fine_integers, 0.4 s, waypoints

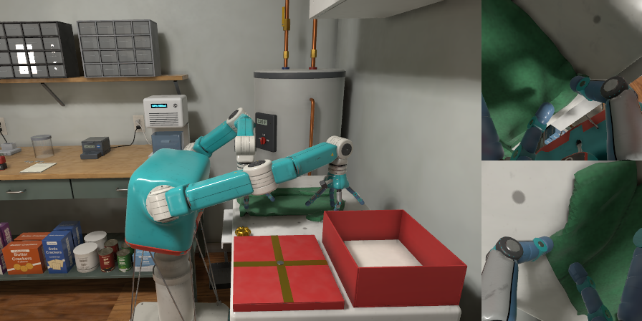R 643 -159 43, 0 0 -100, -5 100 0, 26, tips 0 -20 123, 95 0 110, 0 20 123, -96 0 108. L 332 -138 44, 0 -2 -100, 6 -100 2, 27, tips 0 20 123, 96 0 108, 0 -21 123, -96 0 108. Base. Camera 362 -1201 529, -4 96 -29, 100 4 -2
64267,-15905,4313,800,-31371,19,2643,0,-2029,12338,9497,0,10971,0,1954,12297,-9593,0,10846,33244,-13820,4431,31230,891,35,2741,0,2029,12322,9605,0,10837,0,-2052,12320,-9641,0,10841,0,0,0

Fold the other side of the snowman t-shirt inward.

64295,-15658,1595,799,-31381,14,2650,0,-2054,12289,9695,0,10790,0,1986,12309,-9599,0,10838,33476,-14535,1527,31224,892,39,2713,0,2027,12326,9578,0,10859,0,-2083,12336,-9638,0,10853,0,-3,5
